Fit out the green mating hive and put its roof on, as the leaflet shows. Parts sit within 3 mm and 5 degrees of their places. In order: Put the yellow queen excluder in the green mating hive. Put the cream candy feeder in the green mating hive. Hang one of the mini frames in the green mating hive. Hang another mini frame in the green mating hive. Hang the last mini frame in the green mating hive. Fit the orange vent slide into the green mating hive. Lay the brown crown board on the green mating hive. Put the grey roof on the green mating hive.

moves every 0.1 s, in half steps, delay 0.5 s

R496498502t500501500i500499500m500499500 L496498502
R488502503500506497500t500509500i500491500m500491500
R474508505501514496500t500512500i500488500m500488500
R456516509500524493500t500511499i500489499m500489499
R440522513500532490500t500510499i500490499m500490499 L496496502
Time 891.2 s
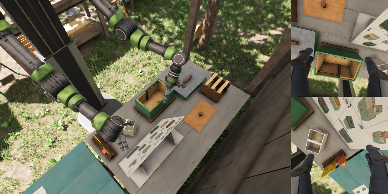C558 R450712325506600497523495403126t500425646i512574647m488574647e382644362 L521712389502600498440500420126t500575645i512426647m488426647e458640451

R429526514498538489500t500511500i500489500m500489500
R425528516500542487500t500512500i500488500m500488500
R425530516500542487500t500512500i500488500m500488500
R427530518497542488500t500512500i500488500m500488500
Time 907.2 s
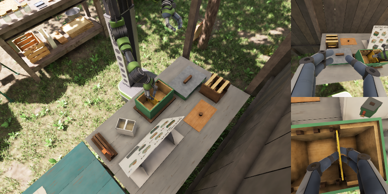C558 R491745404517593468427490432000t500492645i512507646m488507646e441673490 L537672493548558434419500441029t500523646i512478647m488478647e494672615

Rt500501500i500500501m500500501
Rt500499500i500502500m500502500
Rt500498500i500503500m500503500
Rt500497499i500503499m500503499
Rt500495500i500505500m500505500
Ri500504500m500504500
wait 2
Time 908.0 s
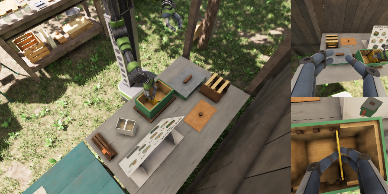C558 R491745404517593468427490432001t500490645i512509647m488509647e441673490 L537672493548558434419500441029t500523646i512478647m488478647e494672615

hold
R500478503
R499456502
R497434498
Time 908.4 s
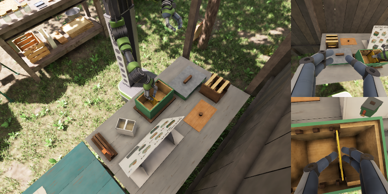C558 R491745404517593468427490432010t500486645i512513647m488513647e441673490 L537672493548558434419500441029t500523646i512478647m488478647e494672615

R489426492500504500500t500495500i500505500m500505500
R476436475500514500500t500492500i500508500m500508500
R461454458502528501500
R446474442504538501500
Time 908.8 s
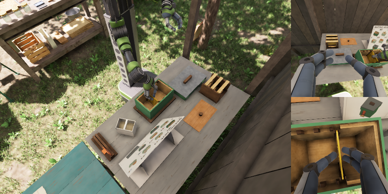C558 R491743404517593468427490432011t500485645i512514647m488514647e441673490 L537672493548558434419500441029t500523646i512478647m488478647e494672615

R436488432504544501500
R431498426504546501500
R428502423503546500500
R428504423503544500500
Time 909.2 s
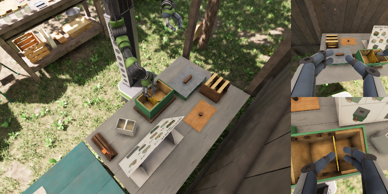C558 R489732402515593467424490435022t500480645i512519647m488519647e440673491 L537672493548557434419500441029t500523646i512478647m488478647e494672615

R428506423503544500500
R430508427504544501500
R434510431504546501500
R436512432503546500500
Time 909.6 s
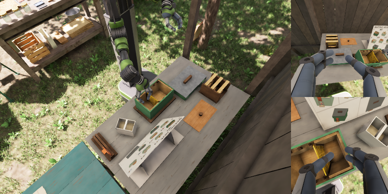C558 R478730390506594468410491457027t500477645i512522647m488522647e440672485 L537672493548558434419500441029t500523646i512478647m488478647e494672615

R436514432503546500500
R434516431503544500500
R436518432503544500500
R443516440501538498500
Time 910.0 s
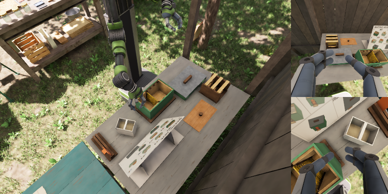C558 R465732376498595470402492482027t500477645i512522647m488522647e439670477 L537672493548558434419500441029t500523646i512478647m488478647e494672615

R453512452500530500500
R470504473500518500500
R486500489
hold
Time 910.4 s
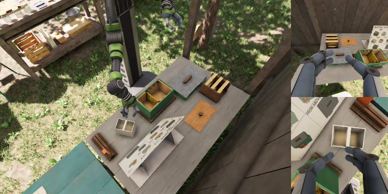C558 R454735364491596474401493509027t500477645i512522647m488522647e437666467 L537672493548558434419500441029t500523646i512478647m488478647e494672615

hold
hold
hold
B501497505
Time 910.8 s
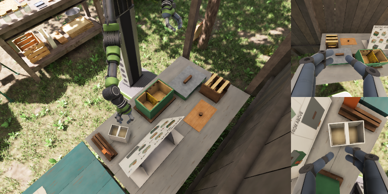C558 R446738356487596477404493525027t500477645i512522647m488522647e435661458 L537672493548558434419500441029t500523646i512478647m488478647e494672615

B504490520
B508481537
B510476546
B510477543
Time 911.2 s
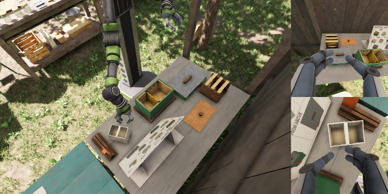C558 R446738356487596477404493526027t500477645i512522647m488522647e435661457 L537672493548558434419500441029t500523646i512478647m488478647e494672615

B507484530
B503493513
hold
hold
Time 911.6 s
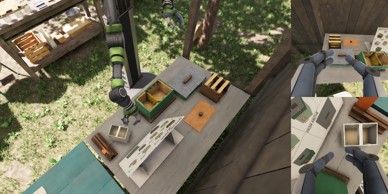C558 R460737351489596475402493518027t500477645i512522647m488522647e440661452 L540672495553557438424499435029t500523646i512478647m488478647e490672613

hold
hold
hold
hold
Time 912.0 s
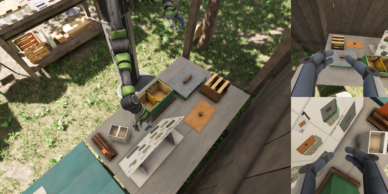C558 R474739344490596476401493511027t500477645i512522647m488522647e448661444 L543673492558558442429500429029t500523646i512478647m488478647e483672609

hold
hold
hold
hold
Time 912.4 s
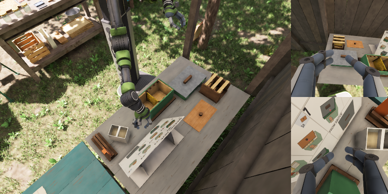C558 R474737346490596475401493511027t500477645i512522647m488522647e448661444 L543672496558557442429499429029t500523646i512478647m488478647e483672610

hold
R482498501500502500500
R460498500500504500500
R428498499500508500500
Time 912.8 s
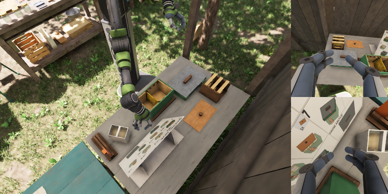C558 R474738345490596475401493511027t500477645i512522647m488522647e448661444 L543672494558558442429500429029t500523646i512478647m488478647e483672609

R404498501500510500500
R389498502500512500500
R383496500500512500500
R384496498500514500500
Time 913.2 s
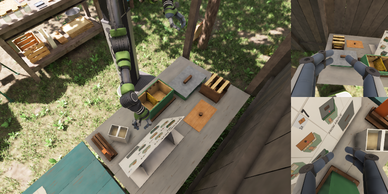C558 R473737345490596475401493512027t500477645i512522647m488522647e448661444 L543672495558558442429500429029t500523646i512478647m488478647e483672609

R388498499500512500500
R408498499499510502500
R430498500499508502500
R462498501
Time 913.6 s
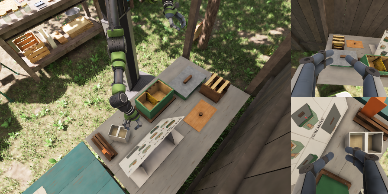C558 R456738345489596476402493517027t500477645i512522647m488522647e443662446 L543672495558558442429500429029t500523646i512478647m488478647e483672609

hold
R495496504
hold
hold
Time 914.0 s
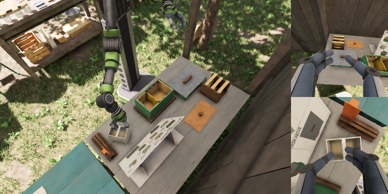C558 R438738345487596476403493524027t500477645i512522647m488522647e436662446 L543672494558558442429500429029t500523646i512478647m488478647e483672609

hold
R499516502
R499534502
R500544500
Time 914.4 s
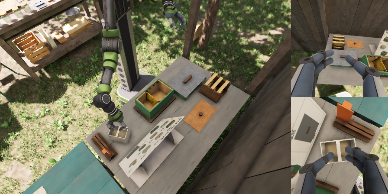C558 R435737344487596476404493526027t500477645i512522647m488522647e435662446 L543672495558558442429500429029t500523646i512478647m488478647e483672609

R500542500
R502538501
R500532503
R499520504
hold
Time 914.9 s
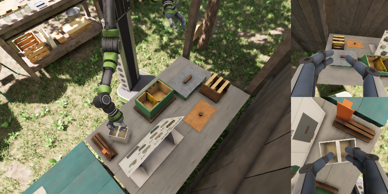C558 R435740344487596477404493526027t500477645i512522647m488522647e435661445 L543672495558558442429500429029t500523646i512478647m488478647e483672609

hold
Rt500503500i500496500m500496500
Rt500504500i500495500m500495500
Rt500504500i500495500m500495500
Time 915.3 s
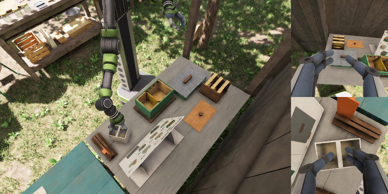C558 R435747344486596477404493526027t500477645i512522647m488522647e434659441 L543672494558558442429500429029t500523646i512478647m488478647e483672609

Rt500504500i500495500m500495500
Rt500504500i500495500m500495500
Rt500504500i500495500m500495500
Rt500504500i500495500m500495500
Rt500504500i500495500m500495500
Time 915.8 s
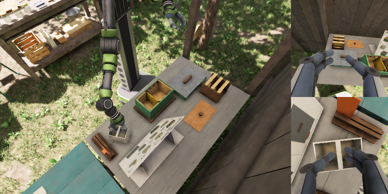C558 R435749344487596476404493526022t500480645i512519647m488519647e434659441 L543672495558558442429500429029t500523646i512478647m488478647e483672609

Rt500503499i500496499m500497499
Rt500513494i500489495m500490495
Rt500522488i500483491m500483491
Rt500524486i500481490m500481490
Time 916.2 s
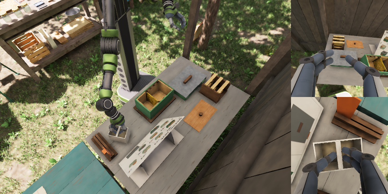C558 R435749344487596476404493526012t500484645i512513647m488513647e434659441 L543672494558558442429500429029t500523646i512478647m488478647e483672609

Rt500523487i500480490
Rm500481491
hold
hold
hold
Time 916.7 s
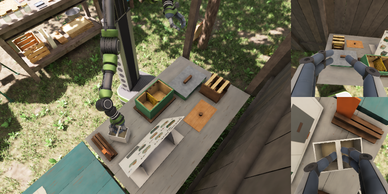C558 R435749344486596476404493526006t500487645i512511646m488511646e434659441 L543672494558558442429500429029t500523646i512478647m488478647e483672609

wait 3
R499472502
R499446504
R507416510500502500500
R518398523500506500500
R538392543500512500500
R553394560500520500500
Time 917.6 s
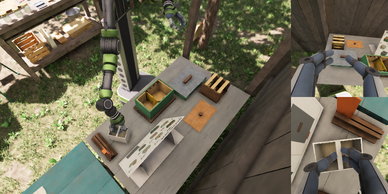C558 R435749344486596477404493526006t500488644i512511646m488511646e434659441 L543672494558558442429500429029t500523646i512478647m488478647e483672609

R565402574500524500500
R570406577500526500500
R574414581500526500500
R576424585500526500500
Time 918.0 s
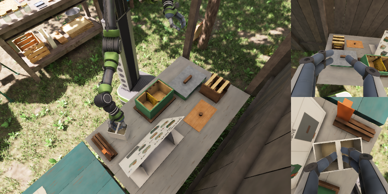C558 R437735346486596477404493528006t500488644i512511646m488511646e435663447 L543672494558558442429500429029t500523646i512478647m488478647e483672609

R583438590500528500500
R587454595500528500500
R590472597500528500500
R590488600500528500500
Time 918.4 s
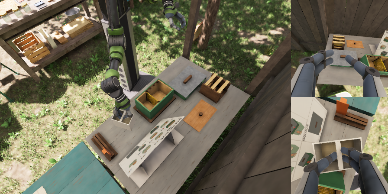C558 R448719358483596479409492541006t500488644i512511646m488511646e440669462 L543672495558558442429500429029t500523646i512478647m488478647e483672609

R590504600498526499500
R587514595498526499500
R571516578500520500500
R553512560500516500500
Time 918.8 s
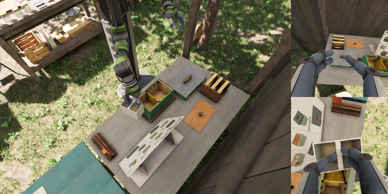C558 R462710373479596482417492555006t500488644i512511646m488511646e443673474 L543672494558558442429500429029t500523646i512478647m488478647e483672609

R531506536
hold
hold
Rt500522489m500480490
